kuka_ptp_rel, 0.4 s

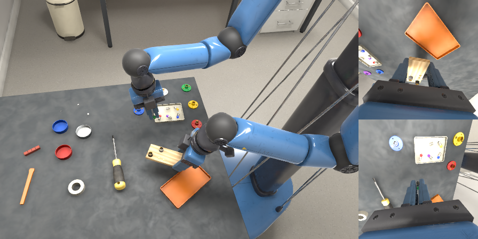R joints -20 19 84 6 -112 -77, 479 -48 107, -19 3 -98, -97 -16 18, 10. L joints -14 -14 117 3 -82 -10, 410 118 90, 33 -15 -93, 42 91 1, 49. Torso joints 759. Camera 529 466 809, -15 -56 -81, -99 15 8

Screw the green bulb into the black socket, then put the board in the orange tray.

R: PTP_REL {A1 2.92, A2 4.82, A3 -6.46, A4 15.52, A5 0.35, A6 -1.38}
R: GRIP(8.7)
L: PTP_REL {A1 0.16, A2 0.73, A3 -0.71, A4 0.06, A5 -0.04, A6 -0.16}
L: GRIP(38.8)
